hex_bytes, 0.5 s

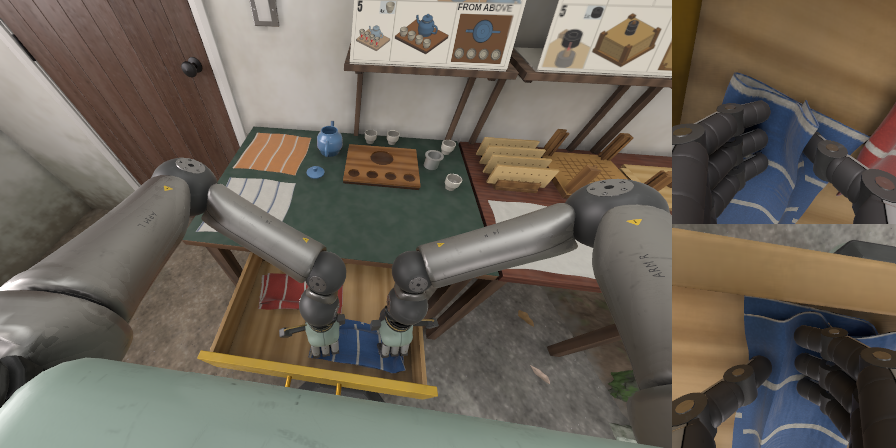R 138 699 168, 0 100 -2, 9 -2 -100, 17, tips 0 -19 144, 23 17 146, 0 16 147, -23 16 146. L -33 694 171, 0 100 0, -17 0 98, 24, tips 0 21 145, 23 -19 147, 0 -20 146, -23 -19 147. Base. Camera 1375, 0 78 62, 100 0 0

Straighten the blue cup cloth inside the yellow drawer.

800800800800800800DC58008008008008008008008008008008008008017E276C800800800CD38007F37FE800800800800800800800800800800800800
